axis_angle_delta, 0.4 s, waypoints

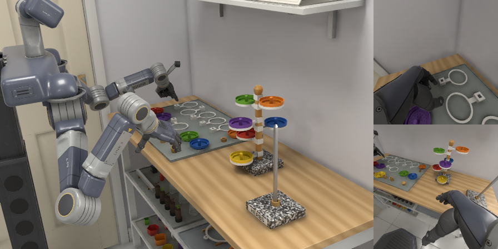R 322 -291 1072, -13 47 -87, 99 12 -9, 96, tips 15 -12 123, 21 106 124, 4 106 125, -13 107 122, -28 104 102. L 654 479 952, 47 3 -88, 7 -100 0, 21, tips 15 -22 125, 15 -72 126, 6 -43 75, -10 -40 66, -21 -39 60. Base. Camera -6 -1479 1631, 32 87 -37, 93 -37 -7

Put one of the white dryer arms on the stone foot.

right position: 0.0 0.0 0.0; thumb: 0.0 0.0 0.0
left position: 1.0 6.2 -2.8; rotation: -0.40 0.63 0.66 0.5; gripper: 2.1; thumb: 0.0 0.0 0.0; index: 0.0 0.0 0.0; middle: -0.1 0.0 0.0; ring: 0.0 0.0 -0.1; little: 0.0 0.0 0.0
base: 0.0 0.0 0.0
